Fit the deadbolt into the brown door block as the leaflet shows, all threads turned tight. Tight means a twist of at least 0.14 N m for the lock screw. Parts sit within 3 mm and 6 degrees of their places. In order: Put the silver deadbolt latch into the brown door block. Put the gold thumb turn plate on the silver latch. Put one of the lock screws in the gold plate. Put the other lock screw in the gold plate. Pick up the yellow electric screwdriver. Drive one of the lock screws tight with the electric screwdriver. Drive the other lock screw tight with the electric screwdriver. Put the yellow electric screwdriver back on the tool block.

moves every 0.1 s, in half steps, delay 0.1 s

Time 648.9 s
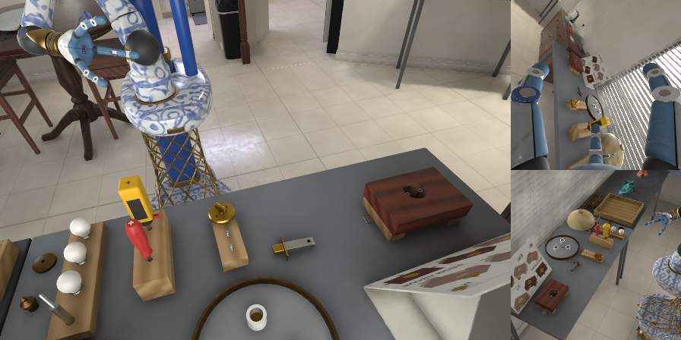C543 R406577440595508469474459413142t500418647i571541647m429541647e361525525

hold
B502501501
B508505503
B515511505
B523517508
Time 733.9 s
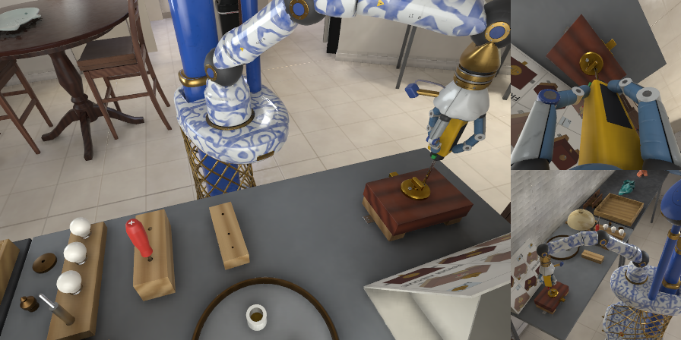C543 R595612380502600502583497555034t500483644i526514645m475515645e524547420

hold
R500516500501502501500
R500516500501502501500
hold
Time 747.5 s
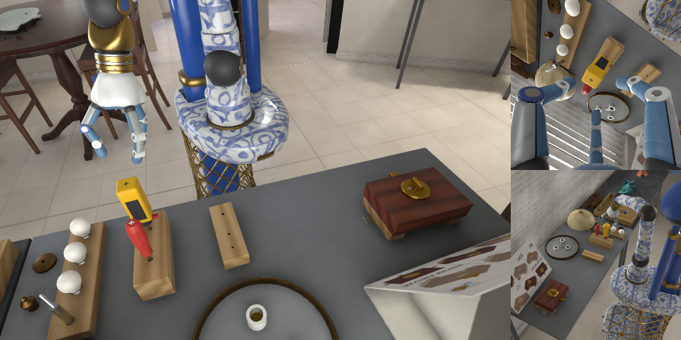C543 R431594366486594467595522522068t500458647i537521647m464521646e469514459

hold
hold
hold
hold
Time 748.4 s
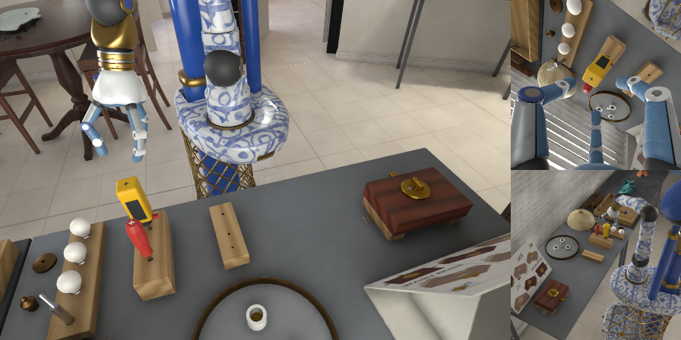C543 R431594366486594468595522522068t500458647i537521647m464521646e469514459

done
